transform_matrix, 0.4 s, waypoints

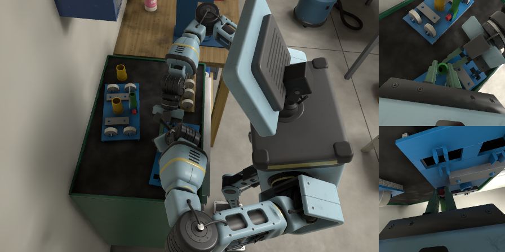R 429 -47 44, 9 70 -71, -99 13 0, 14. L 436 -15 104, 37 -44 -82, -78 -62 -2, 22. Base. Camera 381 518 1023, -4 -54 -84, -100 -4 7
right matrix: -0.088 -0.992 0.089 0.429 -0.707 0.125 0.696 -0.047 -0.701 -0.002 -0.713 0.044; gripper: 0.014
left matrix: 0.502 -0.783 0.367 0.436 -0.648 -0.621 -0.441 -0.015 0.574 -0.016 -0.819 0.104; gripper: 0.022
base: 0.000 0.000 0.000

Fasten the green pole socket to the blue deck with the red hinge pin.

right matrix: -0.091 -0.991 0.093 0.429 -0.700 0.130 0.702 -0.043 -0.708 -0.001 -0.706 0.044; gripper: 0.000
left matrix: 0.501 -0.785 0.364 0.436 -0.639 -0.619 -0.457 -0.017 0.584 -0.004 -0.812 0.102; gripper: 0.000
